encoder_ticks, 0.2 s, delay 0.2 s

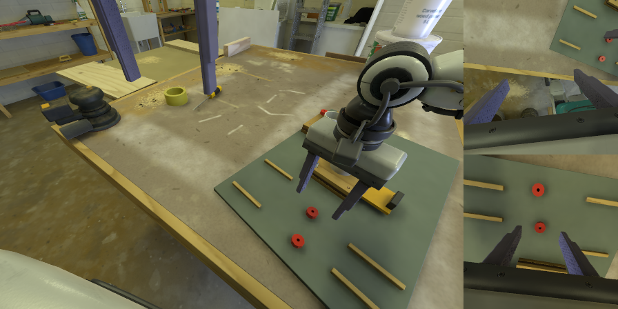R joints 113 26 -105 104 -71 81 -76, 415 -76 959, -1 0 -100, 49 87 0, 74. L joints 154 37 -122 93 -42 101 -134, 384 215 1190, 0 0 -100, 0 -100 0, 128. Torso joints 326. Base. Camera 147 27 1299, 68 24 -69, 33 -94 0
3333,2339,856,3230,1245,2971,1178,74,3801,2471,658,3107,1568,3195,523,128,326,0,0,2048

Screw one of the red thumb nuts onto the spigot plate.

3327,2336,831,3238,1234,2943,1183,74,3801,2472,658,3108,1568,3195,523,128,326,0,0,2048
